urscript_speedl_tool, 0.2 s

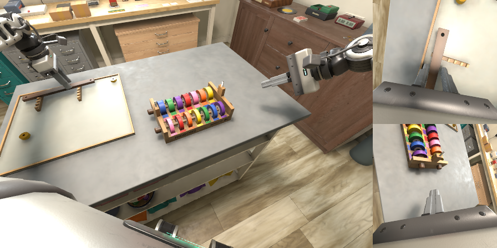R 255 312 407, -63 68 38, -30 -67 68, 0. L -474 386 511, 13 99 6, 46 0 -89, 32. Base. Head 18 52. Camera 428, 0 79 62, 100 0 0

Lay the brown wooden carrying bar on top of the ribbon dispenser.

speedl(in_tool([0.000, 0.000, 0.000, 0.00, 0.00, 0.00]), a=5) # right
rq_move(255) # right
speedl(in_tool([-0.006, -0.001, 0.069, 0.00, 0.00, 0.00]), a=5) # left
rq_move(181) # left
set_base([0.000, 0.000, 0.00])
set_head([0.00, 0.00])
